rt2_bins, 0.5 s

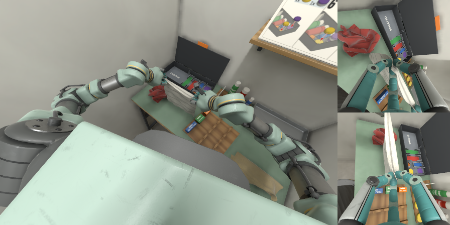R 470 34 1043, 50 50 -71, 68 -74 -4, 0, tips 0 -5 147, 9 6 149, -6 2 149. L 542 237 1043, 72 -18 -67, 67 -10 74, 0, tips 0 6 148, 7 -6 149, -6 -6 148. Base. Head 22 60. Camera 89 26 1526, 46 19 -87, 37 -93 0

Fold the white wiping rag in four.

0 100 136 123 125 129 126 171 128 128 128 128 128 128 128 128 128 101 137 123 129 130 126 175 128 128 128 128 128 128 128 128 128 128 128 128 128 128
